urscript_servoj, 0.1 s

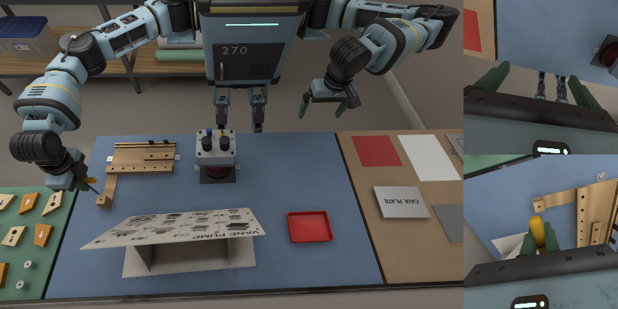R joints 108 53 -95 54 93 -86 -89, 568 -530 988, 0 0 -100, -100 1 0, 15. L joints 125 48 -96 119 -76 91 -110, 403 202 1088, 0 0 -100, 0 -100 0, 110. Torso joints 474. Base. Camera 880 -115 1643, -52 5 -85, 6 100 2
servoj([1.8872, 0.9316, -1.6618, 0.9373, 1.6239, -1.5081, -1.5552]) # right
rq_move(221) # right
servoj([2.1855, 0.8443, -1.6750, 2.0735, -1.3257, 1.5831, -1.9222]) # left
rq_move(0) # left
set_torso([0.474])
set_base([0.000, 0.000, 0.0000])

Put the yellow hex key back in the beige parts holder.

servoj([1.8737, 0.9137, -1.7170, 0.8960, 1.6586, -1.4472, -1.5736]) # right
rq_move(254) # right
servoj([2.1905, 0.8456, -1.6718, 2.0754, -1.3228, 1.5862, -1.9210]) # left
set_torso([0.472])
